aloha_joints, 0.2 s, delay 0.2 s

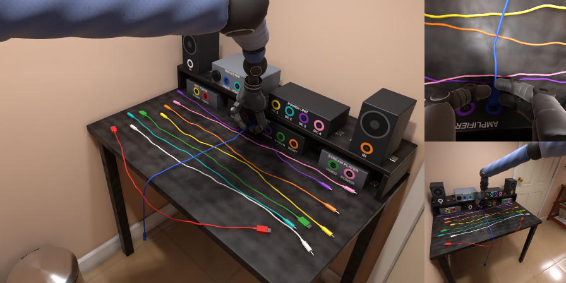R joints 75 75 -106 63 -54 10 47, 641 -917 36, 11 -1 -99, 81 58 9, 10, tips 0 -19 159, 15 8 160, -15 17 160. Torso joints 831. Base. Camera -411 -650 775, 80 -10 -60, -12 -99 1
[1.303, 1.303, -1.845, 1.103, -0.941, 0.167, 0.826, 0.06, 0.000, -0.019, 0.159, 0.015, 0.008, 0.160, -0.015, 0.017, 0.160, 0.831, 0.000, 0.000, 0.000]

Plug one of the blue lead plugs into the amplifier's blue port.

[1.296, 1.283, -1.847, 1.061, -0.940, 0.190, 0.805, 0.00, 0.000, -0.006, 0.152, 0.015, -0.003, 0.154, -0.015, 0.006, 0.155, 0.831, 0.000, 0.000, 0.000]
